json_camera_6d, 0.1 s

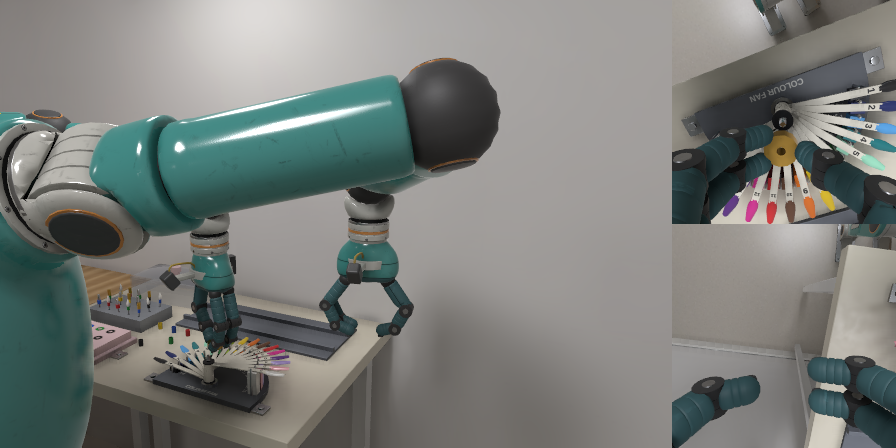R 45 165 801, -1 98 21, -97 -6 25, 30, tips 0 -24 130, 12 23 131, -12 23 130. L -198 185 868, -1 97 24, -67 -19 72, 16, tips 0 17 145, 12 -16 146, -12 -16 147. Base. Camera 474, 1 -97 -23
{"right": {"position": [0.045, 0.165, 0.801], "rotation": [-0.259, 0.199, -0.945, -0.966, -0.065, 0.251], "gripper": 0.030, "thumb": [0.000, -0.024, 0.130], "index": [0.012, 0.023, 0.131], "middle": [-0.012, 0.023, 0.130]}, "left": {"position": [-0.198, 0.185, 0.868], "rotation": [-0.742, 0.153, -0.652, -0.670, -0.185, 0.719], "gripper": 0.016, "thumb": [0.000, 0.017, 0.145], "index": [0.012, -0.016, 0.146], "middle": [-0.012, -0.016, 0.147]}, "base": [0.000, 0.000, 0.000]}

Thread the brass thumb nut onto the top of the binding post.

{"right": {"position": [0.045, 0.165, 0.801], "rotation": [-0.259, 0.199, -0.945, -0.966, -0.065, 0.251], "gripper": 0.030, "thumb": [0.000, -0.024, 0.130], "index": [0.012, 0.023, 0.131], "middle": [-0.012, 0.024, 0.131]}, "left": {"position": [-0.202, 0.186, 0.865], "rotation": [-0.743, 0.154, -0.652, -0.670, -0.179, 0.721], "gripper": 0.001, "thumb": [0.000, 0.009, 0.143], "index": [0.012, -0.009, 0.144], "middle": [-0.012, -0.010, 0.145]}, "base": [0.000, 0.000, 0.000]}
